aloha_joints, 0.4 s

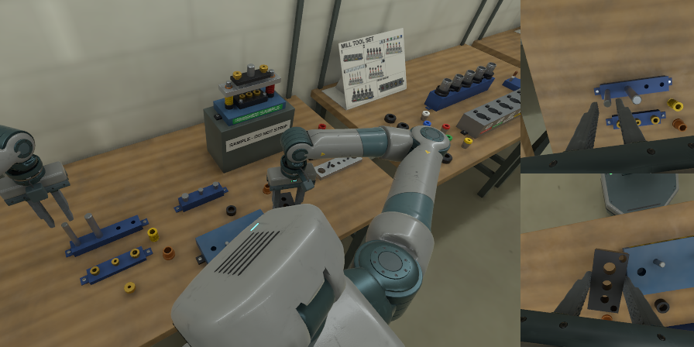R joints 84 66 -83 134 -91 94 87, 436 -321 91, 0 -1 -100, 33 94 -1, 58. L joints 104 40 -102 89 101 -87 48, 665 258 152, 0 0 -100, 0 -100 0, 33. Torso joints 694. Base. Camera -12 88 862, 57 -39 -72, -52 -85 5
[1.811, 0.692, -1.783, 1.555, 1.754, -1.517, 0.841, 0.26, 1.471, 1.148, -1.442, 2.337, -1.581, 1.635, 1.521, 0.45, 0.694, 0.000, 0.000, 0.000]

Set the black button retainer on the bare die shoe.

[1.810, 0.693, -1.783, 1.557, 1.754, -1.516, 0.842, 0.26, 1.475, 0.995, -1.440, 2.347, -1.577, 1.642, 0.988, 0.37, 0.694, 0.000, 0.000, 0.000]
